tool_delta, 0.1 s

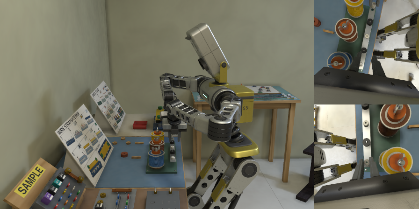R 67 642 1642, 6 91 -42, -99 0 -14, 17. L 71 590 1429, 1 90 43, 100 0 -3, 31. Base. Camera 733, -1 28 96, 100 2 0

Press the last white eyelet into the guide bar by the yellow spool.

R498500505500500500492 L500500500500500500500 B500500500
